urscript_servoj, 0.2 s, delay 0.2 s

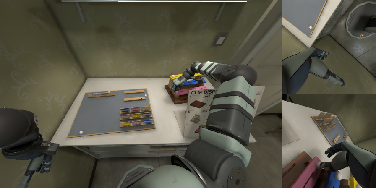R joints 134 54 -5 63 -9 -74 -111, 464 -490 107, 1 0 -100, 23 97 0, 25, tips 13 20 105, 20 58 105, 5 58 105, -8 34 55. L joints 162 23 41 133 70 -51 -32, 265 248 226, -71 44 -55, -62 0 79, 81, tips 13 10 103, 18 -89 104, 3 -90 105, -11 -90 102. Torso joints 713. Base. Head -26 47. Camera 125 -36 606, 61 -29 -73, -43 -90 0
servoj([2.3318, 0.9368, -0.0788, 1.0961, -0.1543, -1.2931, -1.9318]) # right
rq_move(176) # right
set_thumb([0.013, 0.020, 0.105]) # right
set_index([0.020, 0.058, 0.105]) # right
set_middle([0.005, 0.058, 0.105]) # right
set_ring([-0.008, 0.034, 0.055]) # right
servoj([2.8282, 0.4069, 0.7090, 2.3253, 1.2242, -0.8879, -0.5532]) # left
rq_move(0) # left
set_thumb([0.013, 0.010, 0.103]) # left
set_index([0.018, -0.089, 0.104]) # left
set_middle([0.003, -0.090, 0.105]) # left
set_ring([-0.011, -0.090, 0.102]) # left
set_torso([0.713])
set_base([0.000, 0.000, 0.0000])
set_head([-0.4492, 0.8212])

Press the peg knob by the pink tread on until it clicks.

servoj([2.2599, 0.9474, -0.0356, 1.0627, -0.1653, -1.2939, -1.9313]) # right
rq_move(173) # right
set_middle([0.005, 0.059, 0.105]) # right
servoj([2.8227, 0.4003, 0.7098, 2.3174, 1.2241, -0.8894, -0.5550]) # left
set_base([0.000, 0.000, 0.0003])
